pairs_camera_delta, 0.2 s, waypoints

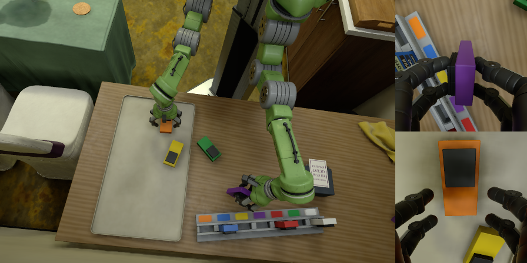R -136 -44 1000, -9 37 92, 100 6 8, 62, tips 19 -39 146, 18 39 146, -18 39 146, -18 -39 146. L 166 221 817, -36 32 88, 39 -80 45, 23, tips 19 19 146, 18 -20 146, -18 -20 146, -18 19 146. Base. Camera 981, 10 -37 -92

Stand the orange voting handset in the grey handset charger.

R: position x=+0 y=+0 z=+0 rotation rx=-0.3 ry=-0.2 rz=+0.0 grip=+1 thumb thumb_x=+0 thumb_y=-1 thumb_z=+0 index index_x=+0 index_y=+0 index_z=+0 middle middle_x=+0 middle_y=+0 middle_z=+0 ring ring_x=+0 ring_y=-1 ring_z=+0 | L: position x=+43 y=+42 z=-18 rotation rx=+0.9 ry=+2.1 rz=-16.4 grip=-15 thumb thumb_x=+0 thumb_y=-21 thumb_z=-9 index index_x=+0 index_y=+30 index_z=-14 middle middle_x=+0 middle_y=+30 middle_z=-15 ring ring_x=+0 ring_y=-29 ring_z=-14 | base forward=+0 left=+0 turn_left=+0.0
